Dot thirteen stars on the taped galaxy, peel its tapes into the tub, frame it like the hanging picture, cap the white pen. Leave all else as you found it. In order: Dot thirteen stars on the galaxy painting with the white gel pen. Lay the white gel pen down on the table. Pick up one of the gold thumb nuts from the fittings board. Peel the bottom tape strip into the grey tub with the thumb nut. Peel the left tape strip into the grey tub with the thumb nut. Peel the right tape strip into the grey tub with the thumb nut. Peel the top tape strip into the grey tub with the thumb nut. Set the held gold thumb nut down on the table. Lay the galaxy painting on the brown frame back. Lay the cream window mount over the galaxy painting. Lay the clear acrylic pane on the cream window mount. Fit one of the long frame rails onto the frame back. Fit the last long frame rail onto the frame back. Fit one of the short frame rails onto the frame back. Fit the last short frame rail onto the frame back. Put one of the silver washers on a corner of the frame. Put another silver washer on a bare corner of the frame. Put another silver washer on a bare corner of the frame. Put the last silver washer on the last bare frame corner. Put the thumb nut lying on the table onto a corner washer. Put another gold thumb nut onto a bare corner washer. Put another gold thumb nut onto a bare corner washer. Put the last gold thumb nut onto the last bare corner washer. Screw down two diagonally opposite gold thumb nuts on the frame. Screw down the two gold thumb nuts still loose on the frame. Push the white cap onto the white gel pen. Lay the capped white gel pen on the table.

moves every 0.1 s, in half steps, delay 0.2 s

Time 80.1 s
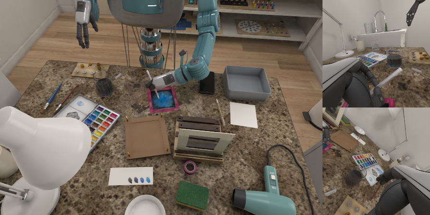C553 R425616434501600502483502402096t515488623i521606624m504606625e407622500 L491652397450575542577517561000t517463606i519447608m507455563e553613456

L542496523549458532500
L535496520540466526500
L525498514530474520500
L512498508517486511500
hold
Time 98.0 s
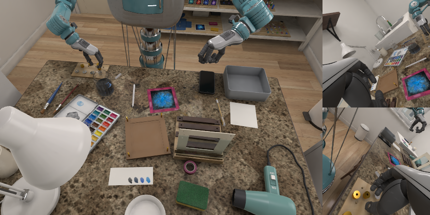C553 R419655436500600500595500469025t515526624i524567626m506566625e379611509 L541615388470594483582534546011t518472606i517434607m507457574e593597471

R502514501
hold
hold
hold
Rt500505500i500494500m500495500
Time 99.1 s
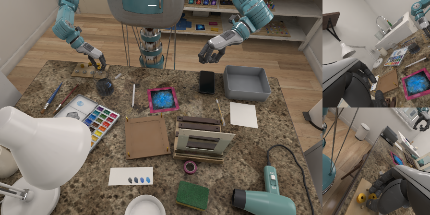C553 R422660437500600500595500469011t515532625i524558626m506560626e381613510 L541615388470594483582534546011t518472606i517434607m507457574e593597471

Rt500508498i499497499m500496498
Rt502516496i498496498m500493497
Rt502513497i499497499m500495498
Rt502512497i499495498m500494498
Rt501512496i499494497
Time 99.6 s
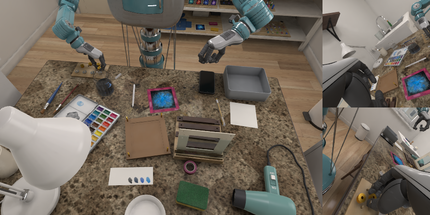C553 R421660437500600500595500469009t515534625i524556626m506559625e381613510 L541615388470594483582534546011t518472606i517434607m507457574e593597471

Rm500493497
hold
hold
Lt500501501i500499502m500500501
Lt500507509i499491511m499499512
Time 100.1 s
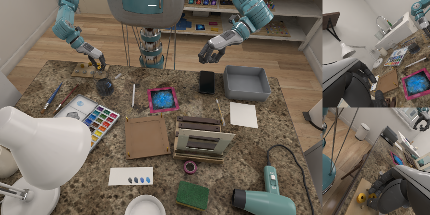C553 R421660437500600500595500469008t515534624i524556625m507559626e381613510 L541615388470594483582534546011t518472606i517434608m507457574e593597471

Lt500521517i500476517m498490532
Lt499532516i502468514m498462547
Lt498531507i504474505m498440537
Li504488500m500455519
Lt498510498i503493498m500474501
Lm500489499
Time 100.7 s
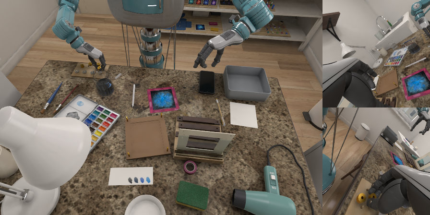C553 R421660437500600500595500469008t515534624i524556625m507559626e381613510 L541615388470594483582534546085t516506624i519399625m504412626e593597471

hold
Li500499500m500496500
hold
hold
R500494500 L499506521500512496500t500492502i500507502m500503500
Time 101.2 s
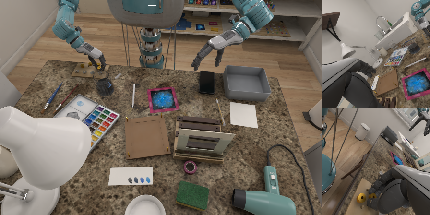C553 R421660437500600500595500469008t515534624i524556625m507559626e381613510 L541615388470594483582534546096t515512623i521393624m504394625e593597471

R500486500 L495514544500526493500t500486501i500512501m500508500
R498464499 L494524572502540489500t501484501i500512501m500512500
R499444497500502500500 L492530590504552486500t500488500i500510500m500512500
R493428493500512500500t502512497i498495499m499493497 L490532601504558483500t500489500i500511500m500512500
R484424487500524500500 L491530599503556485500t500487500i500511500m500512500
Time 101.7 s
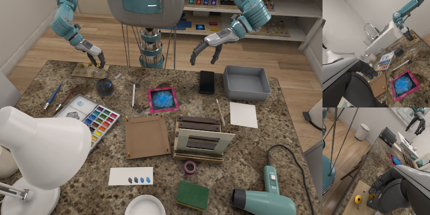C553 R421653437500600500595500469008t515534624i524556625m507559626e379611509 L540620402474596492593527523074t515496624i521408626m504406625e596596474

R469430478500546500500e494496506 L494524582503546488500t500488500i500510500m500512500
R457442467500566500500e502504511 L495518559503534492500t500489500i500511500m500512500
R451454461500576500500t501513496i499493498e508508510 L497510531503520495500t500491500i500512500m500512500
R448462459500580500500t501512496e512508503 L498504511t500492500i500511500m500512500
R447464461500580500500e519512493 Lt501495499i500505499m500503499
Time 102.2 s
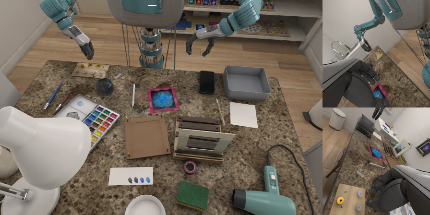C553 R413636430500600500571500430009t516534625i524557626m506559626e378611510 L538626421482598502598518488039t515479624i521426626m504424625e598594477

R450464463500578500500 Lt500501500i500503500m500501500
R459470468500564500500t501514495i498493497m500492496 L500500500t500501500i500502500m500501500
R470478476500546500500t501516495i498492497 Lt501489498i500509498m500505499
R484490487500526500500t501514495i498493497 Lt500499500i500501500m500502500
Rt501512496i499494497m500494497 Lt500495499i500503499m500502500
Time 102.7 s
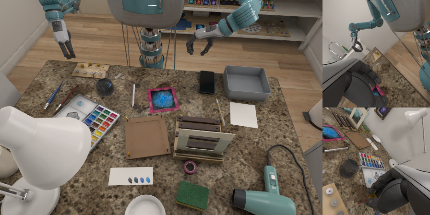C553 R402629421500600501521500402008t516534624i524556626m506559625e381613507 L538626421483598503598517488030t515476624i521433626m504430625e598594477

Lt499503501i500496501m500500501
Ri499494498
hold
B500506500
B500516500
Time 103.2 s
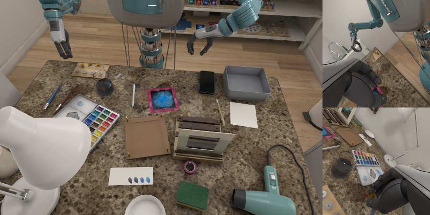C553 R401628420500600500514500401008t516534624i524557625m507559625e383613506 L538626421483598502598517488026t515473624i521433625m504432625e598594477

B501528500
B501538500
B502547501
B502554501
B502560501
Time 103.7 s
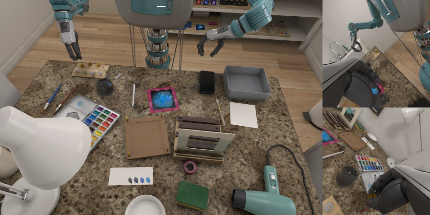C553 R416628417501600500514500401008t516534624i524556626m507559625e399613502 L554626418483599502598517488026t515473624i521433625m504432625e614594473

B502564500
B502566500
B502565500
B501562501
B501558501
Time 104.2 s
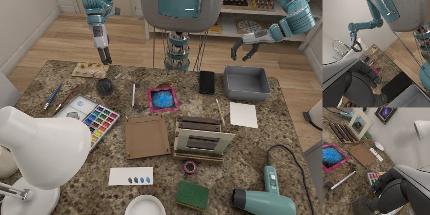C553 R451628409500600500514500401008t516534624i524556626m507559625e433613495 L588626411483598502598517488026t515473624i521433625m504432625e648594466

B502552501
B502544500
B501535500
B500525500
B500514500
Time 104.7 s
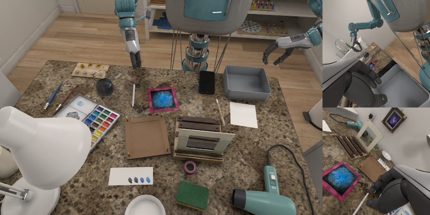C553 R476628404500600501514501401008t516534624i524556626m507559625e456613490 L614626405483598503598518488026t515473624i521433625m504432625e671594462

hold
R496502500500500500500
R497500501
hold
hold
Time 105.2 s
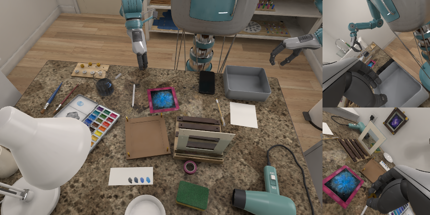C553 R480628403500600501514500401008t516534624i524556626m507559625e463613488 L618626405483598502598517488026t515473624i521433625m504432625e678594461

hold
hold
R500520500 L500518500
R501544498499500502500 L500538500
R503572499 L500560500
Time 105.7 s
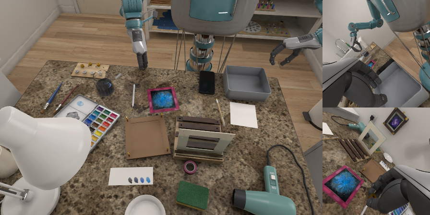C553 R481628403500600500514500401008t516534624i524556626m507559625e462613488 L618626405483598502598517488026t515473624i521433625m504432625e678594461

R503590499500500504500 L502572501
R501598498500500504500t500512496m499494498 L502566501498498499500
R501596498498500503500t500513496m499493498 L500550500
R501580498498500503500t500515495i498493497m499492497 L500526500
R503558499t501516494i498492497m500491496 L500508500
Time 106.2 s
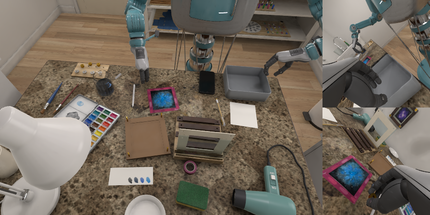C553 R481649403497600500514501401008t516534624i524556626m506559625e467616495 L619642405483598502598517489026t515473624i521433625m504432625e675598463

R500530500
Rt501511497i499495499m500494497
Ri499495498
hold
L500502500
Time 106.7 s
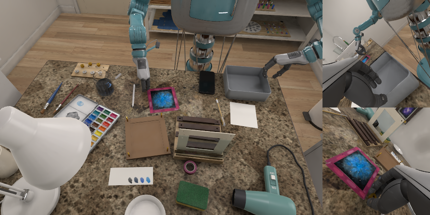C553 R481660403496600499514500401008t515534624i524556626m506559626e470618498 L619644405483599502598517489026t515473624i521433625m504432625e674599464

L500508500
L500516500
L500526500
L500532500
L500528500502500501500
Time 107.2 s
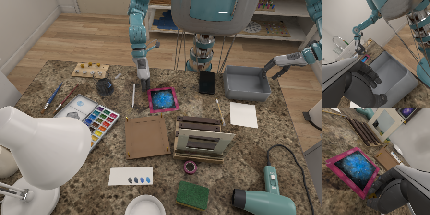C553 R481660403496600499514500401008t515534624i525556625m506559625e470618498 L619647405483599502598517489026t515473624i521433625m504432625e673600464

L498520499
L500512500
L500504500
hold
hold
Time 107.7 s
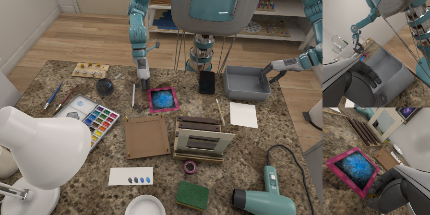C553 R481660403496600499514500401008t515534624i525556625m506559625e470618498 L618652405482598503598518489026t515473624i521433625m504432625e672602464

Lt500495500i500505500m500505500
hold
Lt500495500i500506500m500506500
Lt500496500i500506500m500506500
Lt500496500i500506500m500506500
Lt500496500i500506500m500506500
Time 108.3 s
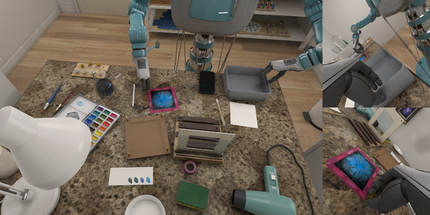C553 R481660403496600499514500401008t515534624i525556625m506559625e470618498 L618652405482598502598518489015t515468624i521439626m504438626e672602464

Rt502512496m500493497 Lt500496500i500506500m500506500
Lt500496500i500506500m500506500
Lt500495500m500505500
Lt500498500m500501499
Lt501490496i499508496m500504497
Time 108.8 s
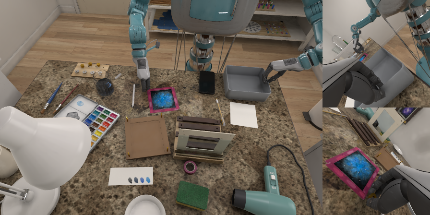C553 R481660403496600499514500401008t516534624i525556625m506559625e470618498 L618652405482598502598518489001t515463625i521447626m504447626e672602464

Lt502479491i498515493m500507495
Lt503472487i498519491m501510495
hold
hold
hold
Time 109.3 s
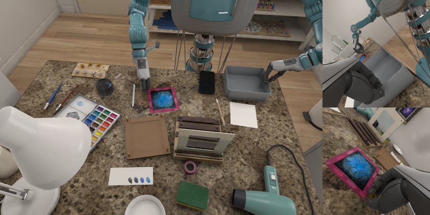C553 R481660403496600499514500401008t516534624i525556625m506559625e470618498 L618652405483598503598518489000t515461624i520449625m505448625e672602464

R501506498
R503512499
R503514499499498502500
R502516501
R502512501
R504508500
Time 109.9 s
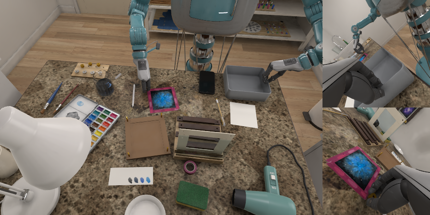C553 R482662403495600499515500401008t516534624i525556625m506559625e470618498 L618652405483598502598518489000t515461624i521449626m505448625e672602464

R507506500t501513496
R509504501t501514495i498494498m499492496
R511504502t502516495i498493498
R512504503t502517494m500491496
R512504503t501517494i498492497m500492497
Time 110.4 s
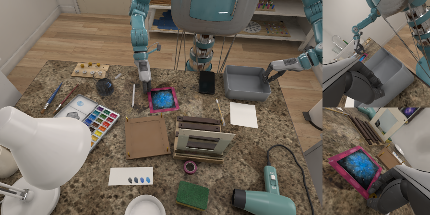C553 R483663403495600499515499401008t516534624i524556625m506558625e471619498 L618652405483598502598518489000t515461624i521449626m505448625e672602464

R512504503
R512504503
R511504502
R512504503
R512504503
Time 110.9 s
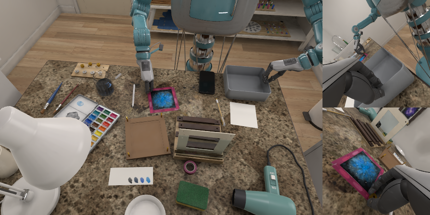C553 R485663403495600498515499401007t515535624i524555625m506559625e472619498 L618652405483598502598518489000t515461624i521449625m505448625e672602464

R512504503
R512504503
R514506504
R512506503
R512504503
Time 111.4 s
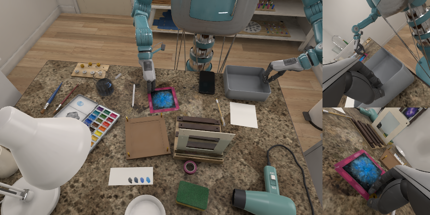C553 R487663403495600498515499401007t514535624i524555625m506559625e474620498 L618652405483598502598518489000t515461624i521449625m505448625e672602464

R512504503
R511504505
R511504505
R509500504
R508496503
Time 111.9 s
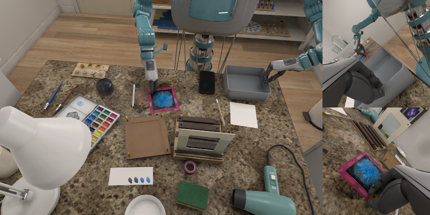C553 R490663404495600498515499401007t514535624i524555625m506559625e475620499 L618652405483598502598518489000t515461624i521449626m505448625e672602464

R504492500t502514496i498494498m500493497
R504490500t502511496i499495498m500494497
R504486500501500498500
R504484500502500497500
R504482500500500496500t501512497
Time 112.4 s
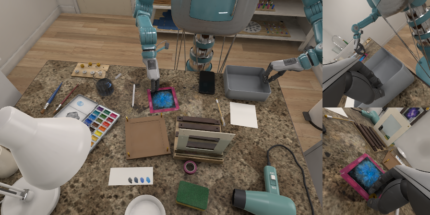C553 R491661404495600499515500401008t514534624i524556625m506559625e476620498 L618652405483598502598518489000t515461624i521449625m505448625e672602464

R504482500500500496500
R504484500500500496500
R503488499
hold
hold
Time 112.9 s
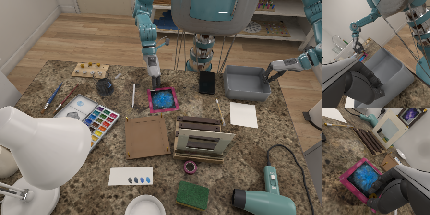C553 R493657404499600500515500401008t514534624i525556625m506559625e475620498 L618652405483598502598518489000t515461624i521449625m505448625e672602464

hold
R507494500
R515486503
R522478502
R528476504
R531472503
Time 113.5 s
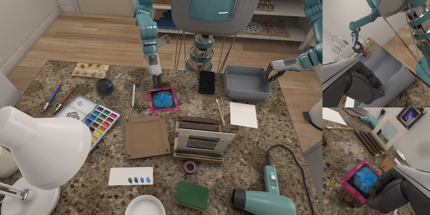C553 R495655405499600500515500401008t514534624i525556625m506559625e476620497 L618652405483598503598518489000t515461624i521449625m505448625e672602464

R530472505501500498500 Lt504473487
R530472505
R530472505
R533472505
R531472503
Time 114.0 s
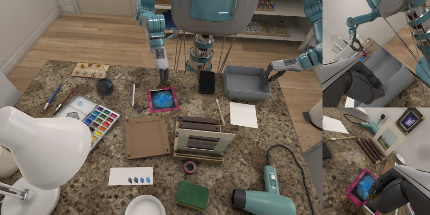C553 R502648406500600500515500401008t514534624i525556625m506559625e479621496 L618652405483598502598518489000t515461624i521449626m505448625e672602464

R531472503
R530472505
R530472505
R531472503
R531470503e512500482
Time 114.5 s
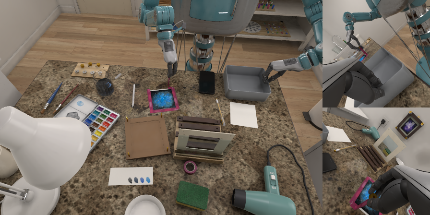C553 R511640407500600500515500401008t514534624i525556625m506559625e484622491 L618652405483598502598518489000t515461624i521449626m505448625e672602464

R530472505e498496477
R524478504e496498481
R518486502e503500488
R509490501e506500494
Re501500498
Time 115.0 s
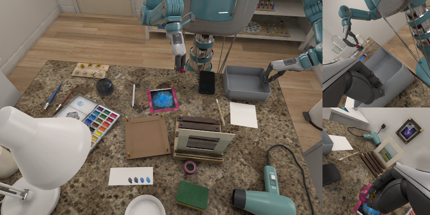C553 R518633408500600500515500401008t514534624i525556625m506559625e486622487 L618652405483598503598518489000t515461624i521449626m505448625e672602464

R500500500
hold
hold
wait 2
R528500501500498500500e493498488
R557500504500496500500e496496476
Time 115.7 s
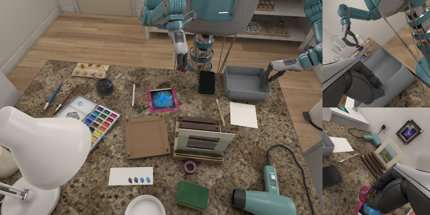C553 R519632408500600500515500401008t514534624i525556625m506559625e486622486 L618652405483598502598518489000t515461624i521449626m505448625e672602464

R590500504500492500500e499492457
R615500506498488499500t502514495i498494498m500493497e504484436
R626502508500488500500t502515495i498493498m500492497e510478423
R628504509501488498500t502517494i498492497m500491496e539482432
R628502509501488498500e571492453
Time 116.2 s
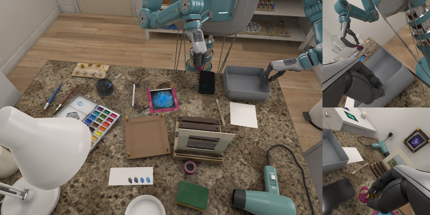C553 R540633410500600500522500402008t515535624i524556625m506559625e486620477 L618652405483598503598518489000t515461624i521449626m505448625e672602464

R630500508501486498500m499491496e590494468
R630500508498486499500e580482457
R630500508498486499500e563462436
R628500509501488498500e556446422
R626504508501488498500e562436423
